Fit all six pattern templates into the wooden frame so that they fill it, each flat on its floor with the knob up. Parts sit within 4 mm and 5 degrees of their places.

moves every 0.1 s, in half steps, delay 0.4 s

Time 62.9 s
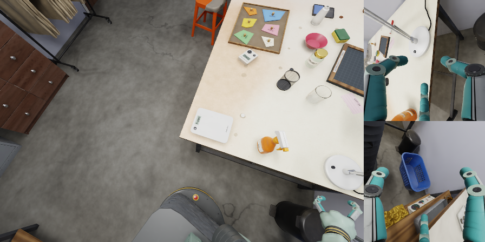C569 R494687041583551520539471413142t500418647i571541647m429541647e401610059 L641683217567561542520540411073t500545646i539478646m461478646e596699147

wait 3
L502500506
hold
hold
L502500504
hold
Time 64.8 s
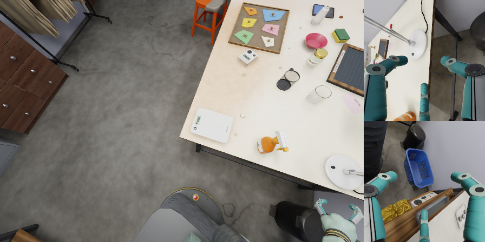C569 R494681041577561519542473413109t500435647i553531647m447531647e408599064 L642683216567561541519540410073t500545646i539478646m461478646e596700146

Rt500508500i490494500m510494500
Rt500508500i489494500m511494500
R500496504t500509500i489494500m511494500
R500494504t500511500i489494500m511494500
Rt500512500i489494500m511494500
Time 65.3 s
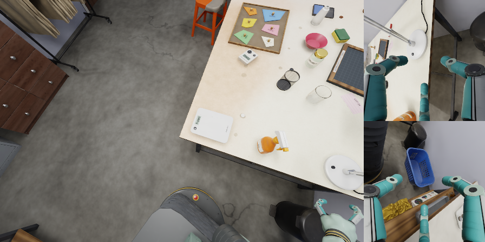C569 R494681041577561519543473413078t500447647i538522647m462522647e408598064 L642683215567561541519540410073t500545646i539478646m461478646e596700146

Rt500512500i495497500m505497500
Rt500512500i495497500m505497500
Rt500513500
Rt500503499i494496498m506496498
Rt500511495i483490492m517490492
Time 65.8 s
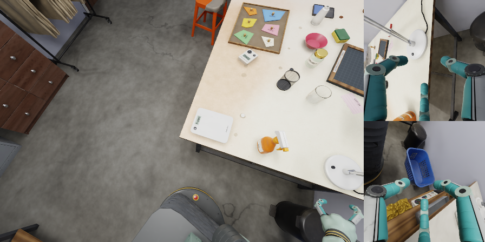C569 R494681042577561519542473413044t500464647i523513647m477513647e408598064 L642683215567561541519540410073t500545646i539478646m461478646e596700146

Rt500504499i496498498m504498498 B498499500
Rt500510497i492496496m508496496 B493498500
Rt500497503i509505504m491505504 B486496500
Rt500497503 B478493500
B470490500
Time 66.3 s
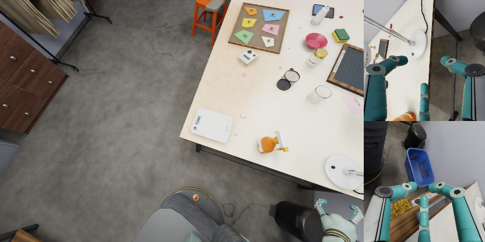C569 R494681042577562519543473413015t500479644i511506643m489506643e408598065 L642683215567561541519540410073t500545646i539478646m461478646e596700146

Rt500499500 B463488499
B456486499
B450485499
B445483500
B440481500
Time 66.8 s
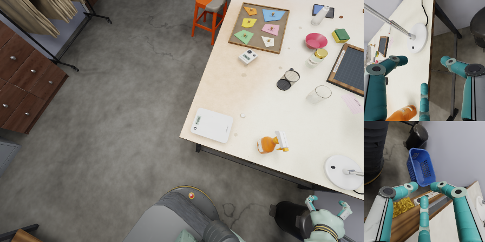C569 R482681046577562519542473413029t500477647i519511646m481511646e395598070 L629683220567561541519540410073t500545646i539478646m461478646e584699151

B436480499
B433479499
B431478499
B429478500
B428478499
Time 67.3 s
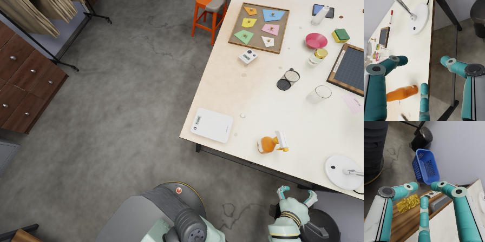C569 R453681057577562518542473413029t500477646i520511646m480511646e367598080 L601683230567561541519540410073t500545646i539478646m461478646e555699161

B429478499
B430478499
B432478500
B435479500
B440481499
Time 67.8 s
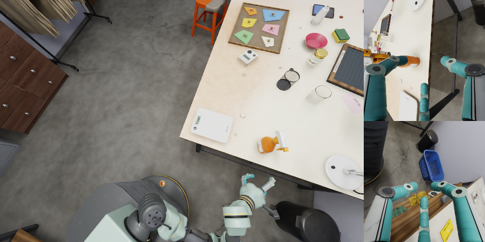C569 R417681071577561518542473413029t500477646i520511646m480511646e331598094 L565683244568561541518540410073t500545646i539478646m461478646e519700175

B444483499
B449484499
B455486500
B462488500
R501498502 B468490500
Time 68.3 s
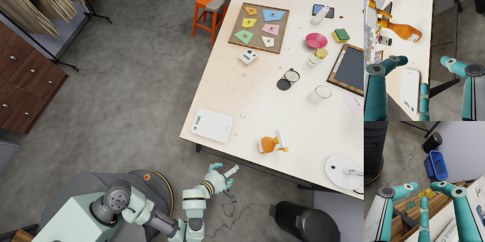C569 R384681083577561518542473413029t500477646i520511646m480511646e299598106 L533683255568561541518540410073t500545646i539478646m461478646e487700187

B476492499
B484495499
B492498500
B497500502
B499503507
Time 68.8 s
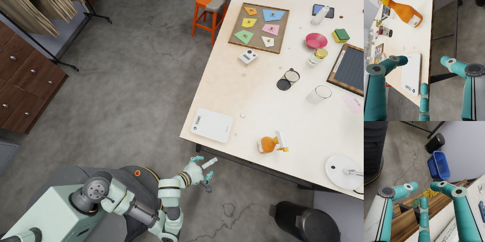C569 R365681090577561518542473413029t500477646i520511646m480511646e280598113 L514683262568561541518540410073t500545646i539478646m461478646e468700194

B498505515
B496508523
B495511530
B493515537
B492517544
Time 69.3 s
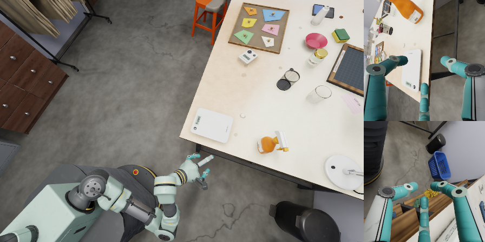C569 R366681092576561520543474414029t500477646i520511646m480511646e280598114 L512683267567561542520540411073t500545646i539478646m461478646e466700198

B491519551
B490521557
B488523563
B487525568
B487527572
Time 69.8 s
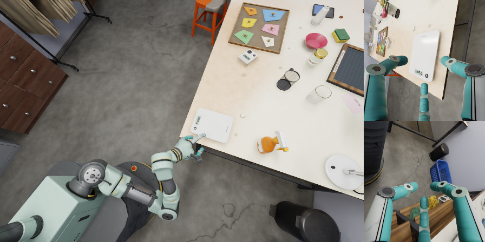C569 R383681103573561530555473421029t500477646i520511646m480511646e295598112 L503683297560561551532540414073t500545646i539478646m461478646e468700222

B486529576
B485530580
B484531583
B483531585
B483532587
